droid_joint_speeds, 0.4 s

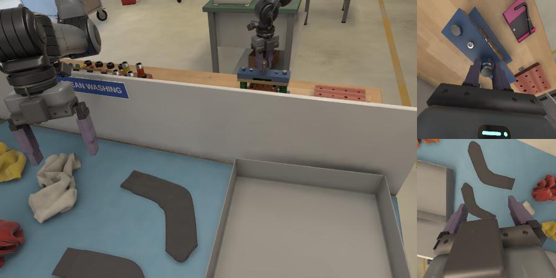R joints 25 -2 -1 92 -6 -103 7, 598 -221 386, 24 0 -97, 0 -100 0, 94. L joints 11 81 -109 124 11 -43 96, 11 353 170, 0 0 -100, -18 98 0, 30. Torso joints 783. Base. Camera 1017 15 727, -75 6 -66, 16 98 -9

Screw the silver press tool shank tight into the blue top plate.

[0.00, 0.00, 0.00, 0.00, 0.00, 0.00, 0.00, 0.00, -0.12, 0.00, 0.13, 0.00, -0.02, -0.01, 1.39, 1.00, 0.000, 0.000, 0.000, 0.000]
